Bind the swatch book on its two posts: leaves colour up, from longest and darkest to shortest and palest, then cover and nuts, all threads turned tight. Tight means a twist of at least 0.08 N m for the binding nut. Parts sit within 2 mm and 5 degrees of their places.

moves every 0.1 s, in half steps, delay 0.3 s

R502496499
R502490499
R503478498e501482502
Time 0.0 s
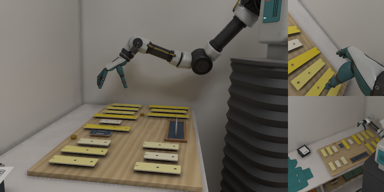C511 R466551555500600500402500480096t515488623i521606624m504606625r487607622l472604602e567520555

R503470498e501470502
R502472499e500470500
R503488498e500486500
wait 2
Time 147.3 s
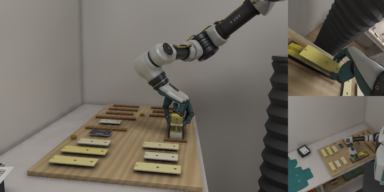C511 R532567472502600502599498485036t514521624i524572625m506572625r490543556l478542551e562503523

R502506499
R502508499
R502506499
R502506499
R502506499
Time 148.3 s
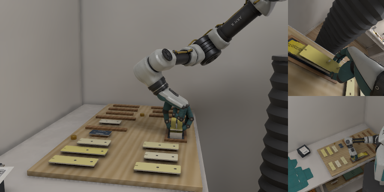C511 R532571472502600502599498485036t514521624i524572625m506572625r490543556l478542551e564507520

hold
hold
Rt502512498i499494499m500495499
Rt500499500i500499500m500499500
Rt500498500i500502500m500502500
Rt500496500i500504500m500504500
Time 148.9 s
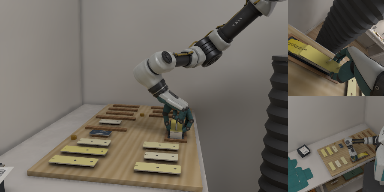C511 R532573472502600502599498485036t514521624i524572625m506572625r490543556l478542551e565508519

Rt500496500i500506500m500506500r500499502l500499501
Ri500505500r500497503l500499504
Rr500498506l500499503
Rt501500500i500501500r500499504l501499505
R502484499l500500503
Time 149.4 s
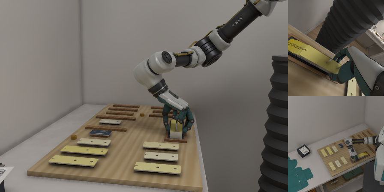C511 R532573472502600502599498485043t514517624i524575626m506575625r490543556l478542551e565508519

R502462499r500500502l500500503
R493444492500506500500r500500502l500500502
R479438479500520500500r500500502
R461448460500536500500r500500502
R445468443500550500500r500500502l501500501
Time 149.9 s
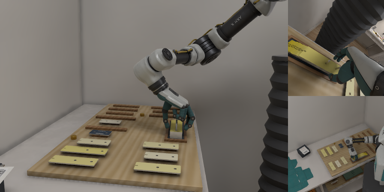C511 R532569472502600502599498485049t515515624i524579626m506579625r490540562l478540557e563505522

R441486439499556498500r500500502
R445496446498552501500l500499501
R455498456498542501500r500500501l500499501
R468498467500530500500
R480498477501520502500
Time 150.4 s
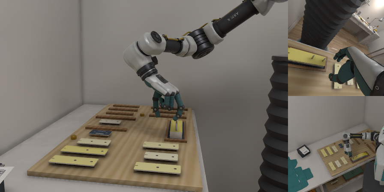C511 R522559463503600502590498456049t515515624i524579626m506579625r490540565l479540559e557501518

R488496486501514502500
R494496494
hold
R503498498498500501500
hold
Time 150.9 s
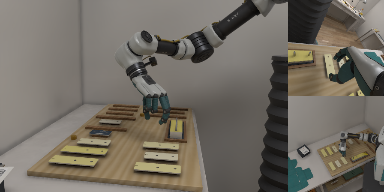C511 R512559454503600501571498430049t515515624i524579626m506579625r490540566l479539560e555503512

hold
B503498498
B512493493
B523488486
B531484482
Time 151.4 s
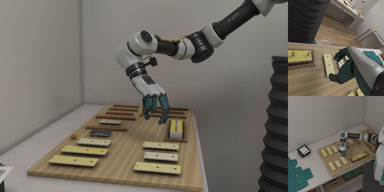C511 R511559453503600500570498429049t515515624i524579626m506579625r490540566l479539560e555503512

B532482481
B526485485
B515492491
R514490504
hold
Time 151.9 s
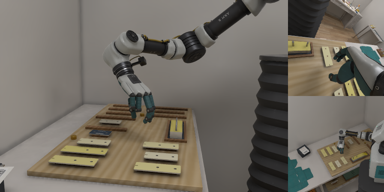C511 R498559455503600500566498425049t515515624i524579626m506579625r490540566l479539560e545504511

hold
hold
hold
hold
hold
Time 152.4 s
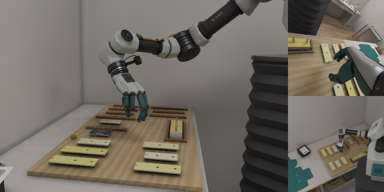C511 R495558457503600500565498424049t515515624i524579626m506579625r490540566l479539560e542503514

hold
hold
hold
R485496485500514500500
R465498469501530502500
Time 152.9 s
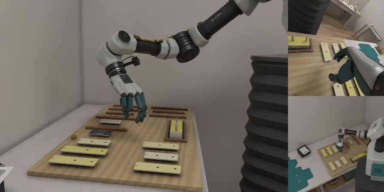C511 R494559456503600500565498424049t515515624i524579626m506579625r490540566l479539560e542503512

R446498452501546502500
R434498443499556503500
R429502439499562503500
R430508441499562503500
R441520448499554503500
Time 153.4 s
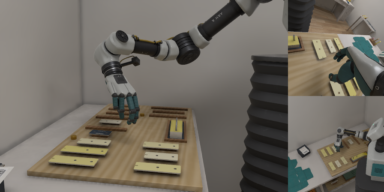C511 R487559451502600500549498413049t515515624i524579626m506579625r490540566l479539560e541505507

R453530457499544503500
R467530470499532503500
R478524480500522504500
R487514489502516503500
R496506493501508502500
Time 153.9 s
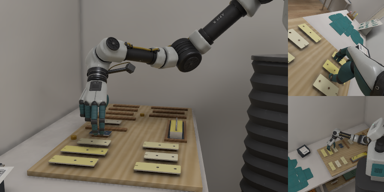C511 R470564436501600498499498400049t515515624i524579626m506579625r490540566l479539560e540511492

R499500498
R502498499
hold
hold
hold
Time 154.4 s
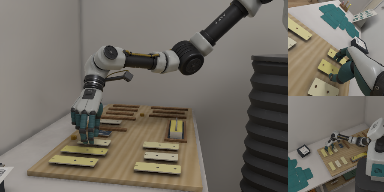C511 R465568433500600498486498401049t515515624i524579626m506579625r490540566l479539560e540513487

hold
R504494500
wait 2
R503496501500502500500
hold
R503500501
R503516501
